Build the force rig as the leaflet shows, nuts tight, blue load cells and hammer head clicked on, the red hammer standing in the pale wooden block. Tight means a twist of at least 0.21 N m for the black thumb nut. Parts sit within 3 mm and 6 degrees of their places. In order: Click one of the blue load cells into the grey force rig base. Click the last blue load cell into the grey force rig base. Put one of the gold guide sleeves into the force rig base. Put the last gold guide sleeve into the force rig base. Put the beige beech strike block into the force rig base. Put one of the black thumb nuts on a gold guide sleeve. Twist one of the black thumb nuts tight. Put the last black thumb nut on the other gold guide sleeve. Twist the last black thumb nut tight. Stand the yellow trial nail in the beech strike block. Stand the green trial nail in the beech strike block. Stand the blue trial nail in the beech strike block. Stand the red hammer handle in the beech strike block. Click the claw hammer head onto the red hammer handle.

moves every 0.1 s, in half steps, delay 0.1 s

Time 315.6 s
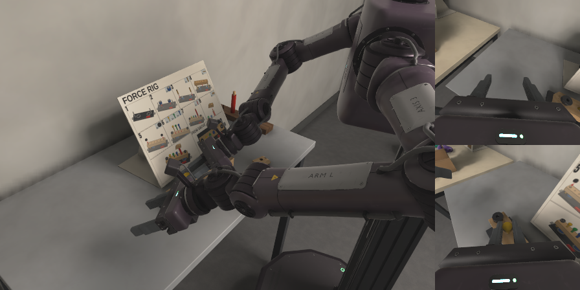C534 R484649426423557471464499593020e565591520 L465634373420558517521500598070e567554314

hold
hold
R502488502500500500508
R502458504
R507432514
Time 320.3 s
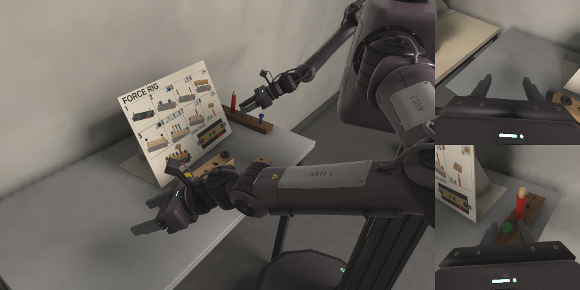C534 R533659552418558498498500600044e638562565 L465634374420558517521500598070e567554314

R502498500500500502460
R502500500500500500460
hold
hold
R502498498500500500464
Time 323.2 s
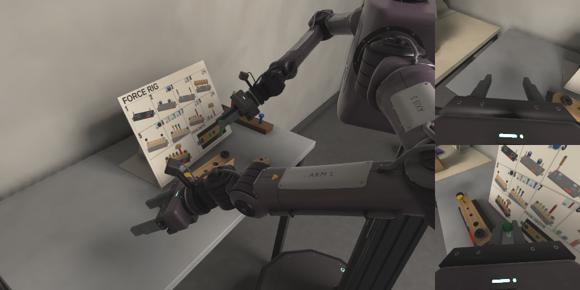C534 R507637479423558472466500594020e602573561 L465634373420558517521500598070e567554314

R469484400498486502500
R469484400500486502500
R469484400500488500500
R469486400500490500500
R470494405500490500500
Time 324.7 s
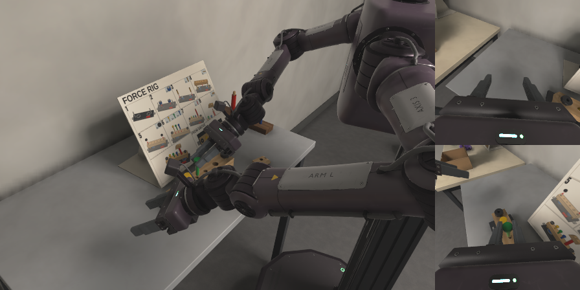C534 R491641433430557458449500586020e569584533 L465634373420558517521500598070e567554314

hold
R504498502
R504498504
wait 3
R502500502
R502502502
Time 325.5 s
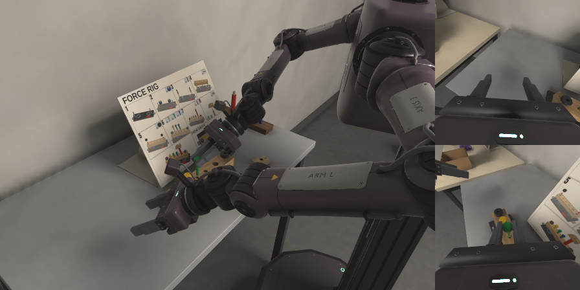C534 R491641433430557458449500586020e569584534 L465634373420558517521500598070e567554314

R502504504
R502508502
R502510502
R504510500
R504510500
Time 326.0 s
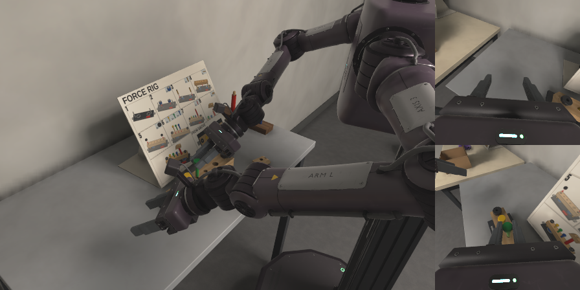C534 R491643433430557458449500586020e569585534 L465634373420558517521500598070e567554314

R504510500
R502510500
R502510502
R502508502
R504510502
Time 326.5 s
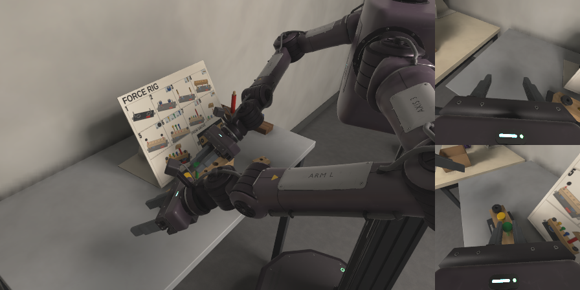C534 R491646433430557458449500586020e569586533 L465634373420558517521500598070e567554314

R504510500
R504510500
R502510502
R502508502
R502504502
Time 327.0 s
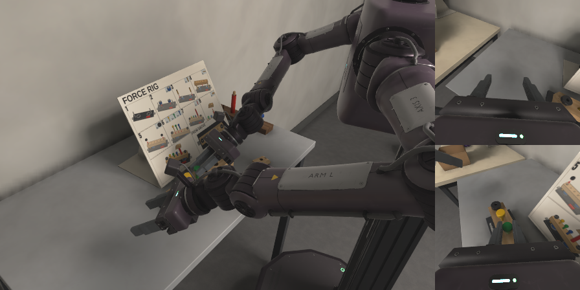C534 R491649433430557458449500586020e570587532 L465634373420558517521500598070e567554314

hold
hold
R504500500500498500516
hold
hold
R502500502
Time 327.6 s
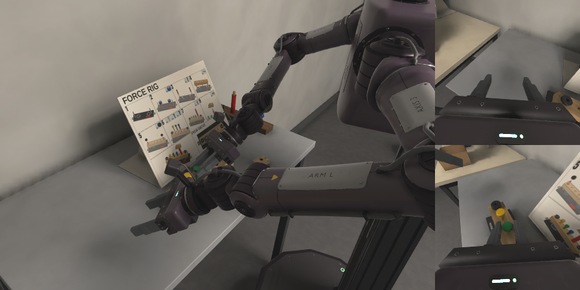C534 R491650433430557457448500585033e570587532 L465634373420558517521500598070e567554314

R502490502500500500508
R504458502500502500500
R507432512
R526440543500502500500
R545464574500502500500
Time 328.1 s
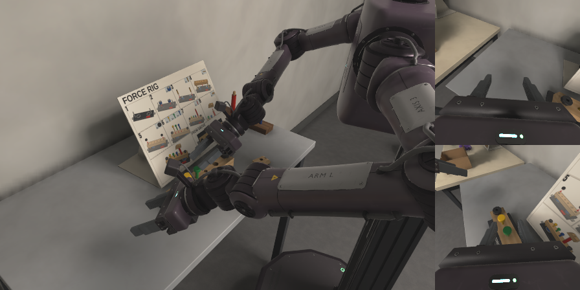C534 R491642434430557458449500586044e570584535 L465634373420558517521500598070e567554314

R554484591500504500500
R556496595500504500500
R556502595500504498500e573470561
R556504595500504498500
R556504595502504500500
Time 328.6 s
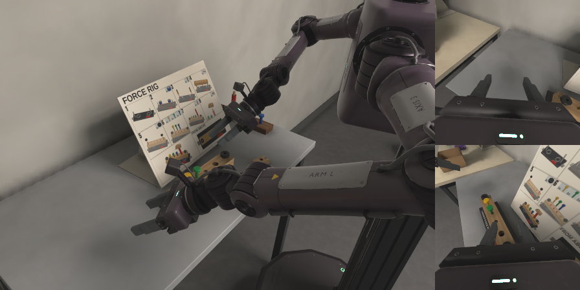C534 R506637460429558461452500588044e588577554 L465634374420558517521500598070e567554314

R558504595502504500500
R558504595500506500500
R556504597500506500500
R556504597500504498500
R556502595500504498500
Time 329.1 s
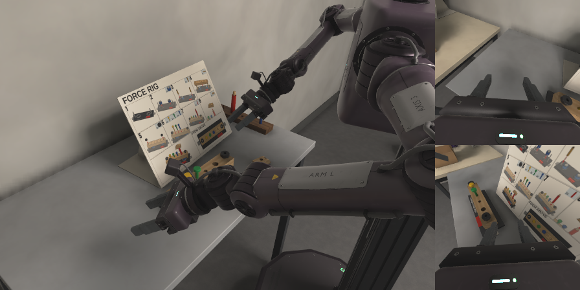C534 R521638487427559465456500590044e615569565 L465634373420558517521500598070e567554314

R556502595500506500500
R556504595500506500500
R558504595500504498500
R556504595500504498500
R554502595500504500500
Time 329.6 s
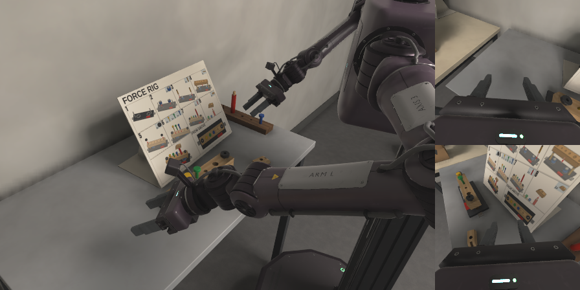C534 R536639513426560468460500592044e643558564 L465634374420558517521500598070e567554314

R554504595502504500500
R554512593502504500500e553478476
R548522580500504500500e535490484 Le498500502
R532542550
R513554523
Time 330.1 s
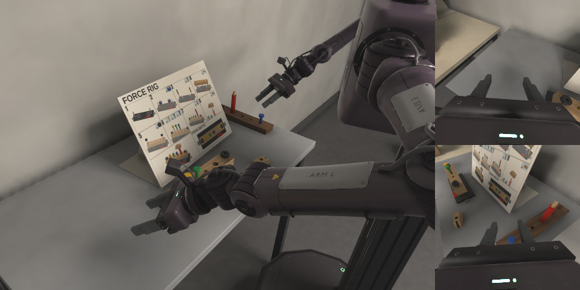C534 R550643537425560471464500593044e658550558 L466634374420558517521500598070e567555314

R504540506500500498500
R500514500
hold
hold
hold
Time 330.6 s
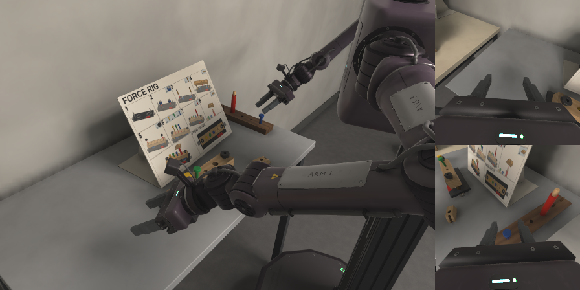C534 R550650538426560471464500593044e654552560 L465634374420558517521500598070e567554314

R502500500
hold
hold
R500500498
hold
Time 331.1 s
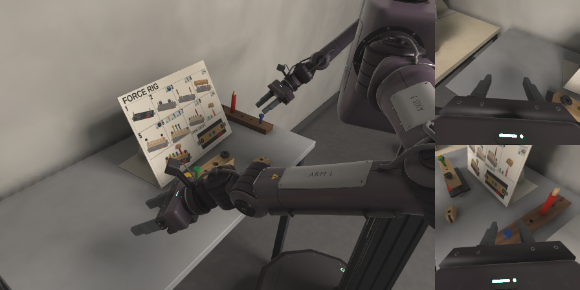C534 R551650538426560471464500593044e654552560 L465634374420558517521500598070e567554314

R502500498
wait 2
R502502498
R504518496
R504536496
R502538498
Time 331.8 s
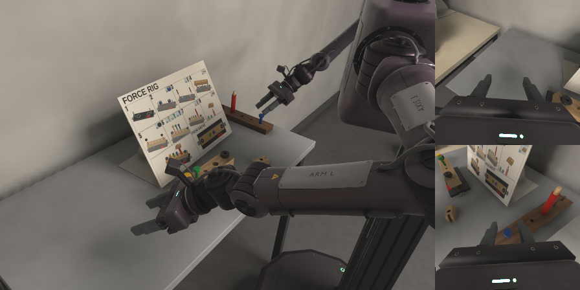C534 R551651538426560471464500593044e653553561 L465634374420558517521500598070e567554314

R502532500
R502518500
hold
hold
R502498498500500500460
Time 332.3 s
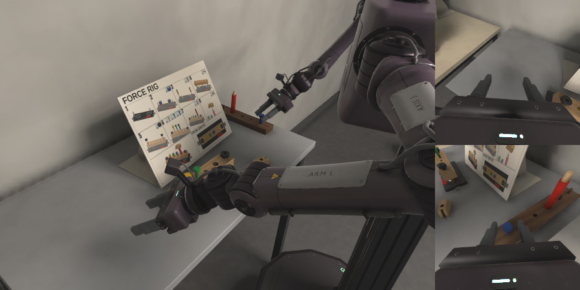C534 R551659537426560471464500593044e648556563 L465634374420558517521500598070e567554314

R502498500500500500460
R502500500500500500460
hold
R502498500500500502470
R502498500
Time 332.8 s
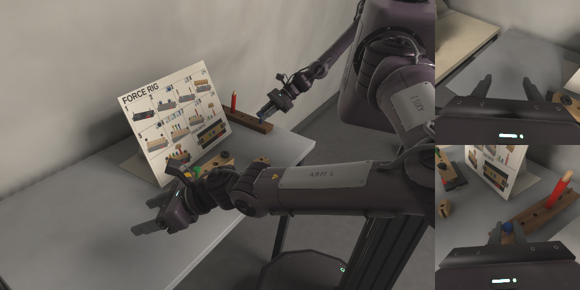C534 R551659537426560471464500593021e648556562 L465634374420558517521500598070e567554314

hold
hold
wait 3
R500472498
R498444496
R493424484500498500500
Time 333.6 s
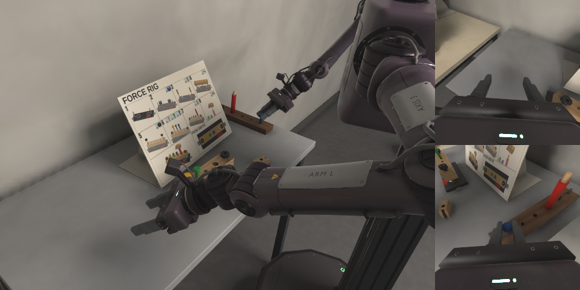C534 R551657537425560471464500593020e650555562 L465634374420558517521500598070e567554314

R484418465500496500500
R469438441500496500500
R456466418500496500500
R448482408500496500500
R448486408500496500500
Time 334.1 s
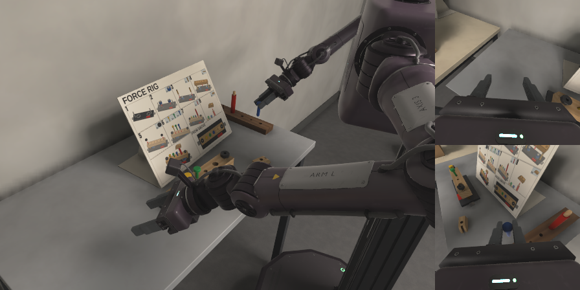C534 R546641527426560469462500592020e654552560 L466634373420558517521500598070e567554314

R450488408500496500500
R450488406500494500500e415534520
R452488406500494500500e405530516
R450488408500496500500
R450488410500496500500
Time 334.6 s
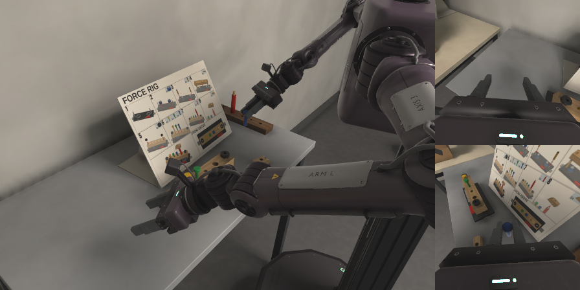C534 R531638502428560466457500590020e632561566 L465634374420558517521500598070e567554314

R450488410500494500500
R452488408500494500500
R452488408500494502500e391522475
R452488408
R450488410500496500500
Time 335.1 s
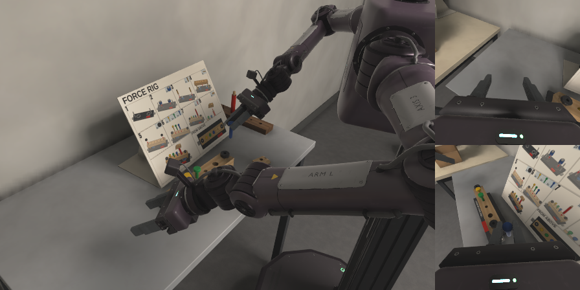C534 R515635473430560462452500588020e604569563 L465634373420558517521500598070e567554314

R450488408500496500500
R452488410500496500500
R454494412500496500500
R458506420500496500500
R474530449
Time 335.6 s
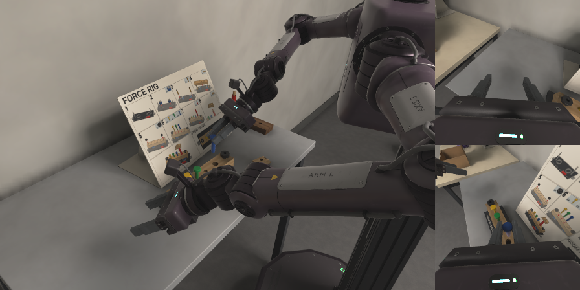C534 R501633448431560460449500586020e578575547 L465634373420558517521500598070e567554314

R491548480
R500538498
R504516504
hold
hold
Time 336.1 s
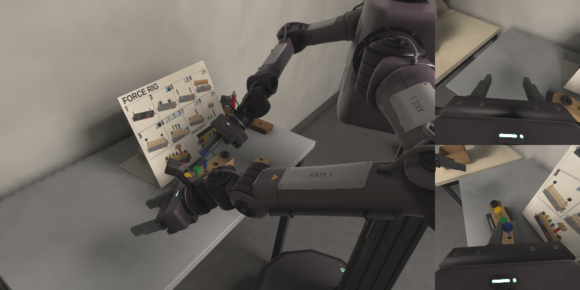C534 R497641441432560459448500586020e572580540 L465634374420558517521500598070e567554314

hold
hold
hold
R504498502
hold
R504498502
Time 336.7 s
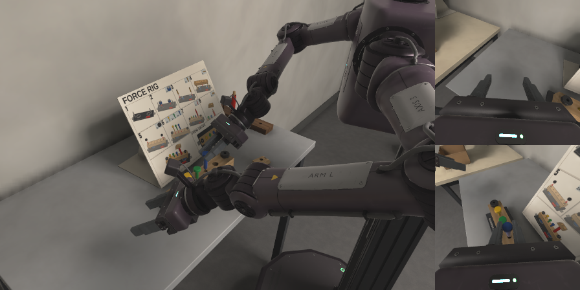C534 R497641441432560459448500586020e573580540 L465634373420558517521500598070e567554314

hold
R502498502
hold
R502500502
R504504500
R504508500
R504508500
R504510502
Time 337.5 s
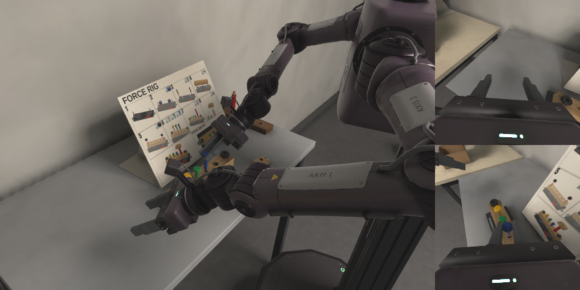C534 R497642441432560459448500586020e573580540 L465634373420558517521500598070e567554314

R502510502
R502510500
R502510500
R504508500
R504508500e494498496
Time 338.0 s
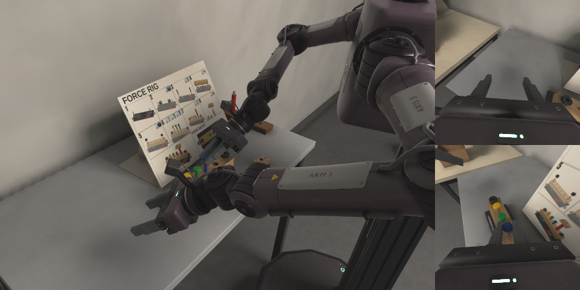C534 R497645441432560459448500586020e573582540 L465634373420558517521500598070e567554314

R502510502
R502510502
R502510500
R502510500
R504510502
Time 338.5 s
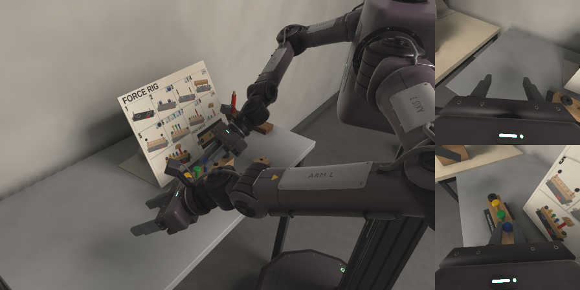C534 R497648441432560459448500586020e572582539 L465634373420558517521500598070e567554314

R504506502
hold
hold
R502502502500500500516
hold
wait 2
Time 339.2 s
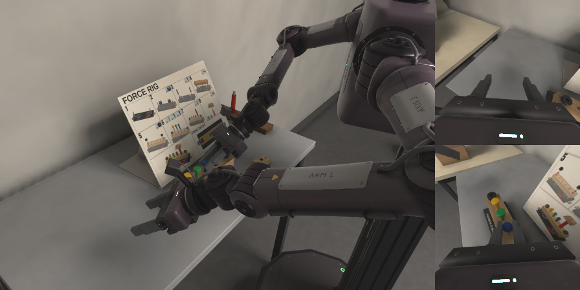C534 R497649441432560459448500586020e573583539 L465634373420558517521500598070e567554314

hold
R502498500
R502488500500500500504
R504456502
R505430512500502500500
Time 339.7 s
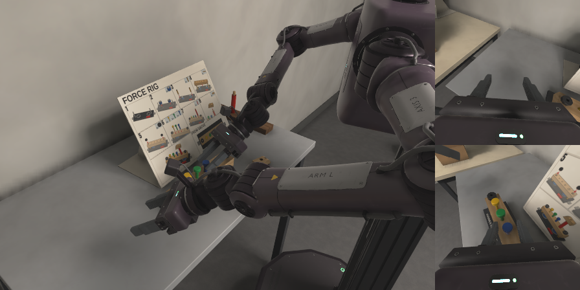C534 R497649441432560459448500586040e572583539 L465634373420558517521500598070e567554314

R512436547500508502500
R520456583500512502500
R523472603500514500500
R525484607498516500500
R525490607498518502500
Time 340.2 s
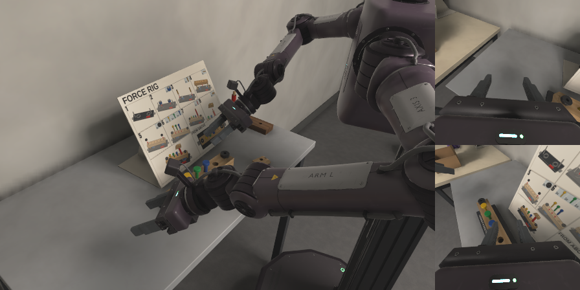C534 R501635459428560465457500590040e582575551 L465634374420558517521500598070e567554314

R525490607500518502500
R525490609500518500500
R525490609500520500500e577470532
R525490609500522502500e577470526
R525490611500522502500
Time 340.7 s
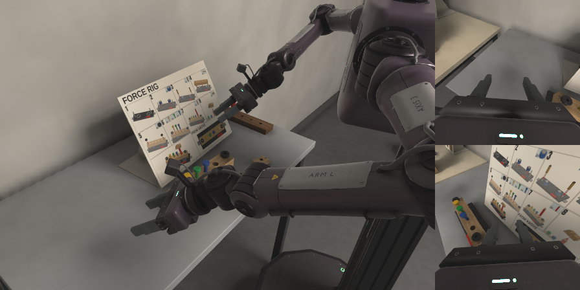C534 R507632489422559479474500596040e605568563 L465634373420558517521500598070e567554314

R527490611500520502500
R527490609500520502500
R527488609500522500500
R525488609500520500500
R525490609500520502500
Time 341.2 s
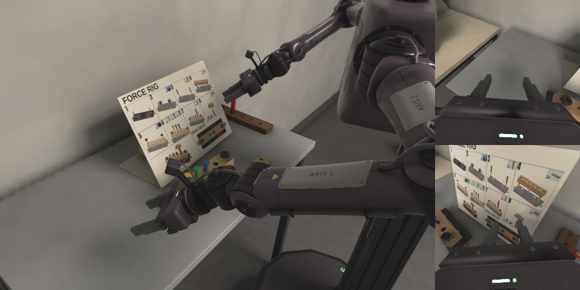C534 R513630517419558493491500600040e627561566 L465634373420558517521500598070e567554314

R527492609500520502500
R527490609500518500500
R527490607502516500500
R527496605502514502500
R524510593500512502500
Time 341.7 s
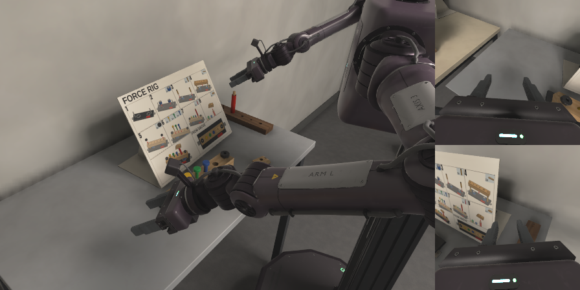C534 R520627547419558507509500600040e643555564 L465634374420558517521500598070e567554314

R515536559500508500500
R507552526500504500500
R502536506
R502514500
hold
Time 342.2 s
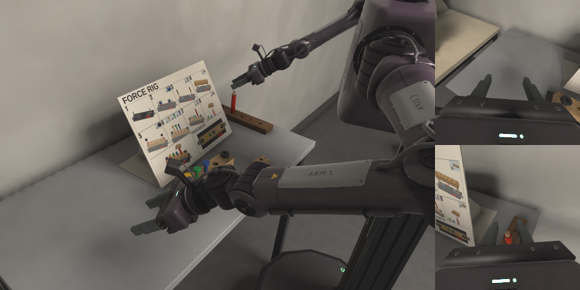C534 R523636561419557512515500599040e644556564 L465634374420558517521500598070e567554314

hold
hold
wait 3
R502498498
R500498496
hold
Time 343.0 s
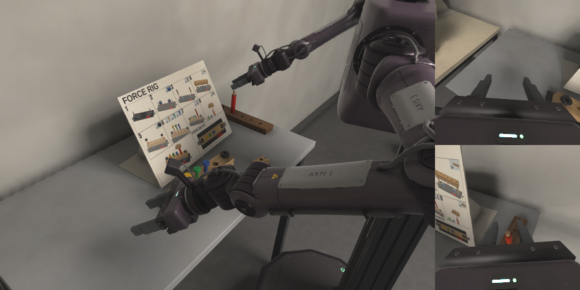C534 R523636561419557512515500599040e644556564 L465634374420558517521500598070e567554314

hold
R502502500
R502522498
R502542496
R502550498
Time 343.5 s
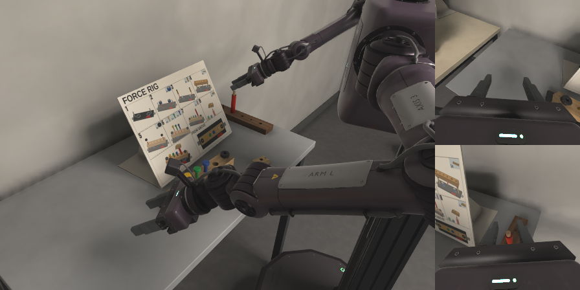C534 R523638560419557512515500599040e643557564 L465634374420558517521500598070e567554314

R502548500
R502544498e472516505
R502536498e472512505
R502520500
hold
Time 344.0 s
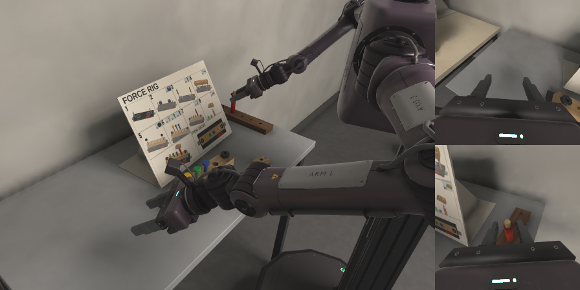C534 R523651560419557512515500599040e636561565 L465634374420558517521500598070e567554314

hold
R502498500500500500460
hold
hold
hold
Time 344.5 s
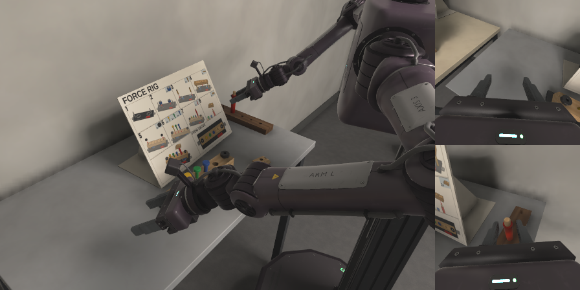C534 R523652560419557512515500599031e635561565 L465634374420558517521500598070e567555314

hold
hold
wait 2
R502472500
R502446494
R503436470500496500500
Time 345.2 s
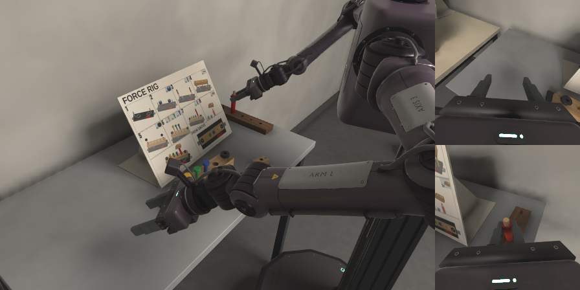C534 R523650560419557512515500599017e636561565 L465634374420558517521500598070e567555314

R503440442500492500500
R502456416500490500500
R503476400500488500500
R505486394500488500500
R505486394500486500500
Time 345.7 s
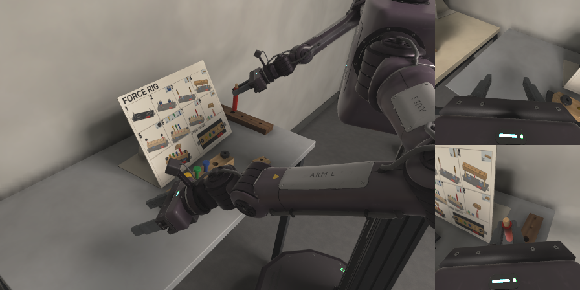C534 R524637543418558506508500600017e641558565 L466634373420558517521500598070e567555314

R503486392500484500500
R503486394500484500500
R499486394500484502500e450516506
R495484394498484502500
R489484393498484500500
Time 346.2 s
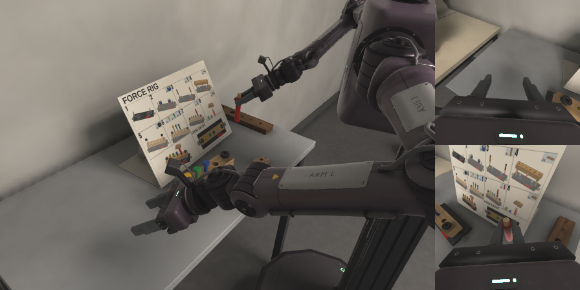C534 R524633513418557495494500600017e633561566 L465634374420558517521500598070e567554314

R487484395500484500500
R481484397500484500500
R475484397500484500500
R471484401500484500500
R464482404500486500500e399518471
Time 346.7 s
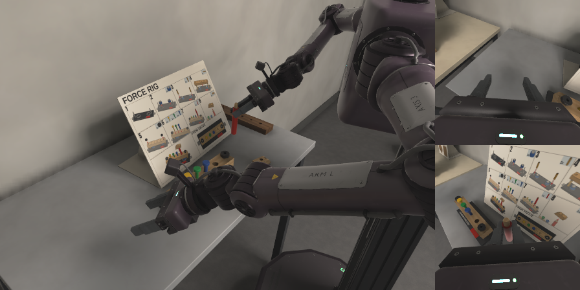C534 R519629484420557483479500598017e612569564 L465634373420558517521500598070e567554314

R460482406500486500500e398514463
R460482406500488500500
R460490408500488500500
R464502418500490500500
R478528449
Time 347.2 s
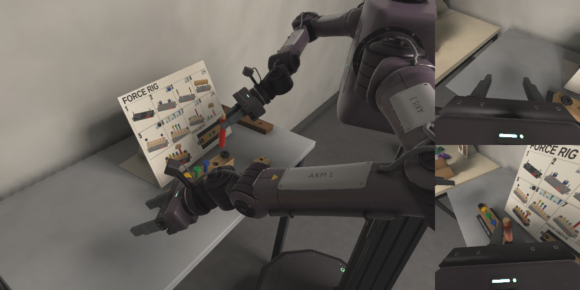C534 R507625458423558473467500594017e585575553 L465634373420558517521500598070e567554314

R493546480498498500500
R502536496498498502500
R504514502
R504504502
hold
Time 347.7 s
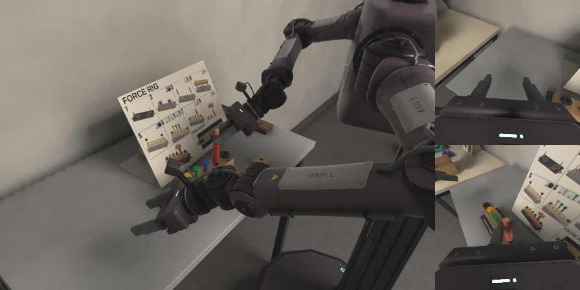C534 R504633450424557470464500593017e579578548 L465634374420558517521500598070e568554314

hold
R502498502
hold
hold
R504498502
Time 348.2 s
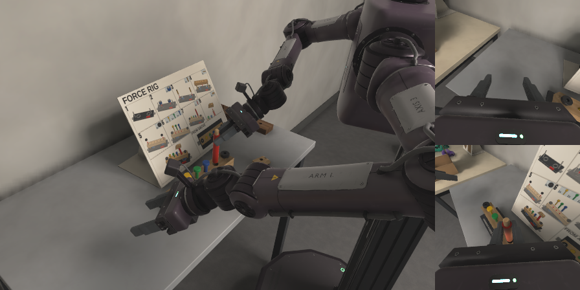C534 R504633450424557470464500593017e579578548 L465634373420558517521500598070e567554314

R504498504
hold
hold
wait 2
R504502500
R504504500
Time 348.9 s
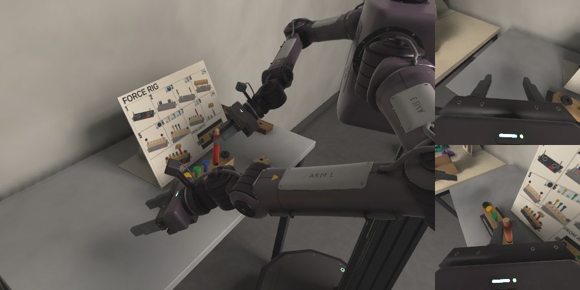C534 R504633451424557470464500593017e580578548 L465634373420558517521500598070e567554314

R504508502
R502510502
R502510502
R504510500
R504510500
